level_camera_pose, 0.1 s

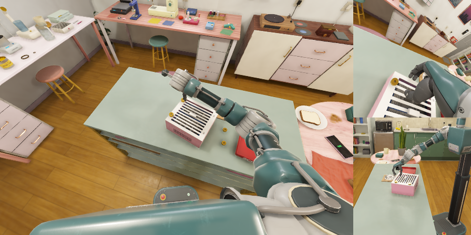R 66 543 477, -2 100 0, 63 1 77, 35, tips 15 22 125, 23 72 126, 6 72 126, -10 40 66, -21 39 59. Base. Head -5 58. Camera 729, 0 85 53, 100 0 0
R516636369498600500563501577035t500500500i500500500m500500500r500500500l500500500 B500500500 E500500

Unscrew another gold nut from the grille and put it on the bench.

R512638374499600500579500561035 E501499
